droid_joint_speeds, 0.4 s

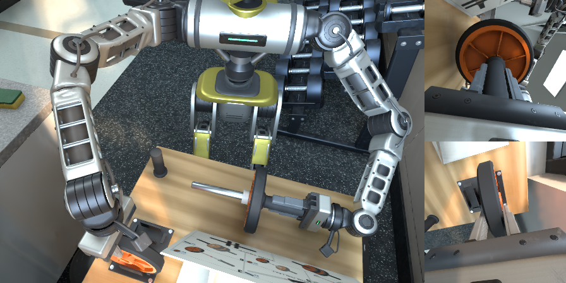R joints 103 24 -118 58 -68 78 -51, 582 -213 154, 0 0 -100, 98 -19 0, 28. L joints 36 45 -55 75 153 -75 -19, 420 123 98, -13 -99 1, -2 1 100, 32. Torso joints 410. Base. Camera 773 -6 763, -63 -6 -78, -11 99 1

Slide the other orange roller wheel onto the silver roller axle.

[0.21, 0.04, -0.07, 0.14, 0.11, 0.06, 0.16, 1.00, 0.00, 0.00, 0.00, 0.00, 0.00, 0.00, 0.00, 0.80, 0.000, 0.000, 0.000, 0.000]
